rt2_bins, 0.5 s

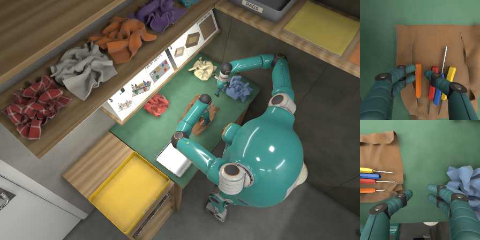R 402 -324 87, 0 0 -100, 0 -100 0, 29, tips 0 -24 145, 12 23 147, -12 22 147. L 389 -104 27, 0 0 -100, 100 -9 0, 17, tips 0 18 145, 12 -16 146, -12 -17 146. Base. Camera 11 637 1422, 30 -41 -86, -79 -61 1

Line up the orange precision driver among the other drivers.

0 128 128 128 128 128 128 196 128 128 128 128 128 128 128 128 128 127 128 126 128 128 128 221 128 128 128 128 128 128 128 128 128 128 128 128
